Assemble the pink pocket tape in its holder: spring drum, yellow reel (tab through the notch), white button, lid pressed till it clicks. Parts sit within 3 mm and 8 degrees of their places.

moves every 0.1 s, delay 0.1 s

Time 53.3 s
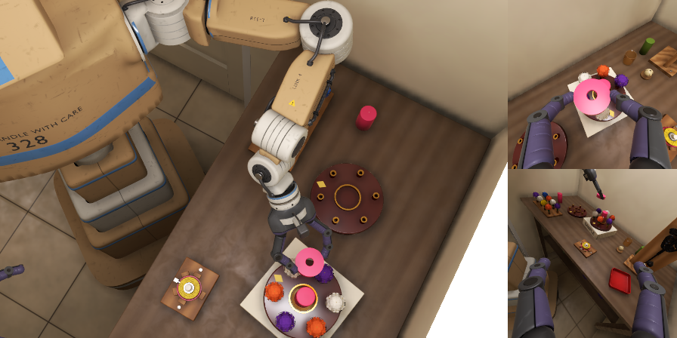C575 R398784262587548513526477406126t500426646i500574647e296772280 L531797284531568434410500457050t500533646i500466647e538735377

L445500494500509500500
L447502494500509500500e486493467
L447504494500509500500e483492466
L446506494500509500500e480495464
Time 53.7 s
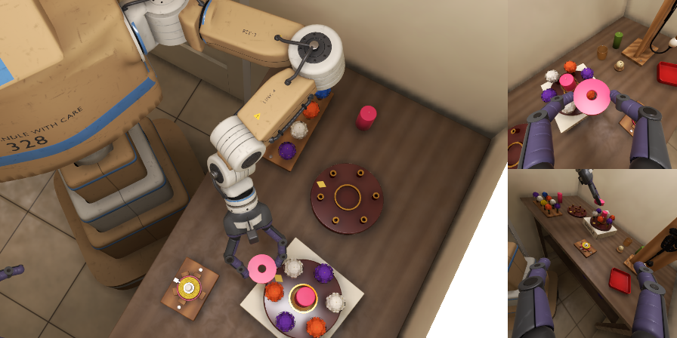C575 R397784261587548513526477406126t500426646i500574647e296772280 L507798281522568430404500470050t500533646i500466647e533733364

L447508495501509501500e478502463
L449513495501509501500e477507465
L451519495500509501500e476512466
L457527496499508500500
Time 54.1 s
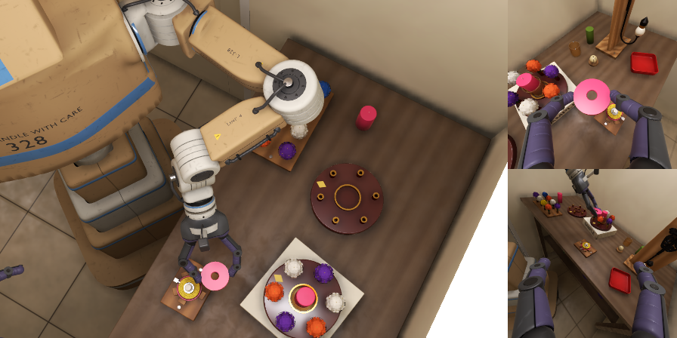C575 R397784261587548513526477406126t500426646i500574647e296772280 L484803278512568428401500483050t500533646i500466647e523732348

L464535497499506500500
L475543499500504500500
L485548500500503500500
L493543501
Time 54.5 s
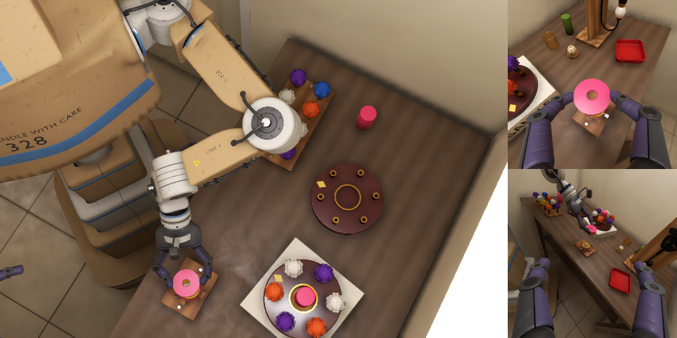C575 R397784261587548513526477406126t500426646i500574647e296772280 L470820276507569428400500491050t500533646i500466647e515744337

L499533502
L501524502
L501515502
L501508501
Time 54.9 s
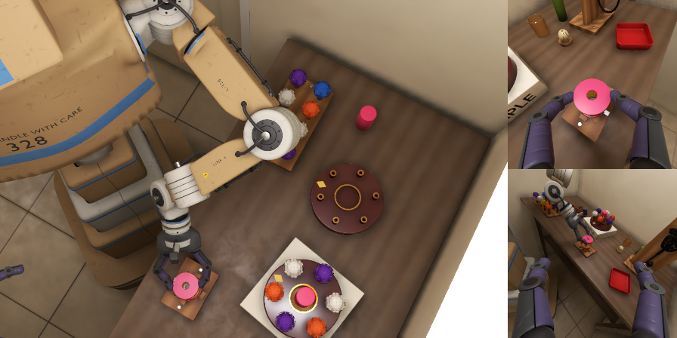C575 R397784261587548513526477406126t500426646i500574647e296772280 L469834276506568427400500492050t500533646i500466647e515756339

L501503501
L501501502
hold
L500499501
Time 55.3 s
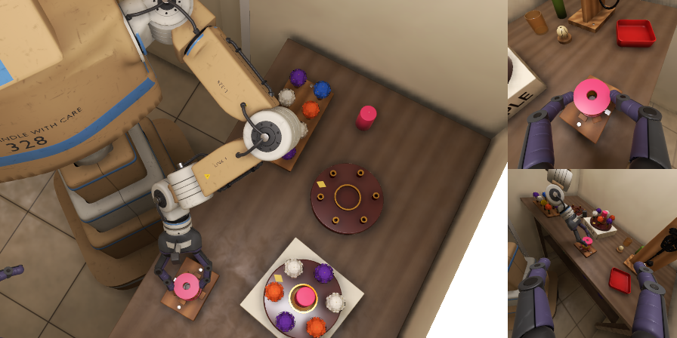C575 R397784261587548513526477406126t500426646i500574647e296772280 L469836276506568427400500492050t500533646i500466647e515757339

L500499501
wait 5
L501499502
hold
hold
hold
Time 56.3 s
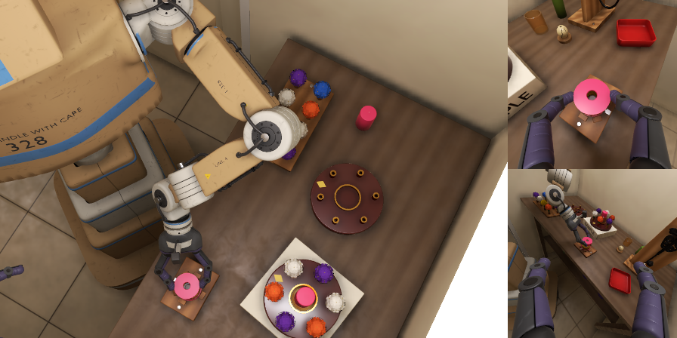C575 R397784261587548513526477406126t500426646i500574647e296772280 L469837276506568427400500492050t500533646i500466647e515757339

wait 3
L501500501
L501502500
L501503501
L500504501
L500504501
